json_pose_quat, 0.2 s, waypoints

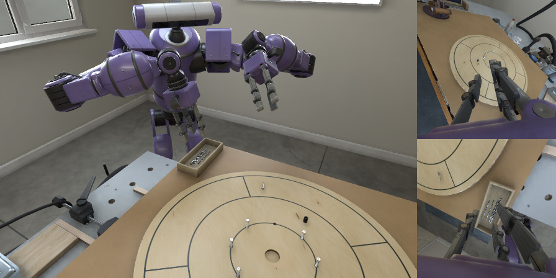R 492 -19 168, 12 27 -96, -60 -75 -29, 39. L 578 203 285, 84 -11 -53, 24 -81 54, 26. Camera 1270 -190 625, -82 23 -52, 27 96 0
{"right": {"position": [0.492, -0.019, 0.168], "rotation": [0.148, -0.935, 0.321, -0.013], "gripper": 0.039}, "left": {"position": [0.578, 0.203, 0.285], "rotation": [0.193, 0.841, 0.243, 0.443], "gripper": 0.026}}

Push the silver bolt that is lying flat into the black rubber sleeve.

{"right": {"position": [0.527, -0.044, 0.212], "rotation": [0.329, -0.912, 0.240, -0.047]}, "left": {"position": [0.629, 0.178, 0.226], "rotation": [0.205, 0.800, 0.438, 0.354], "gripper": 0.024}}
